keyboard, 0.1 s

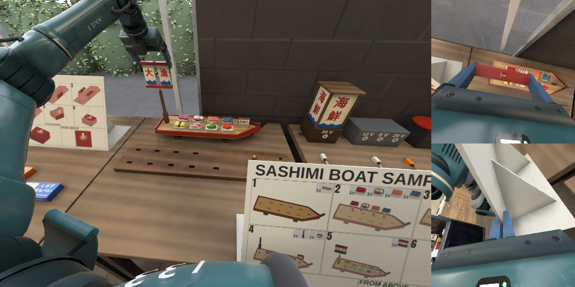R 446 312 81, -88 44 -18, 8 51 86, 3. L -225 146 638, 5 85 53, 100 0 -10, 103. Base. Head 20 40. Camera 1219, 0 64 77, 100 0 0

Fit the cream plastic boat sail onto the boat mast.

R> x2 L> a2 f2 w4 x11
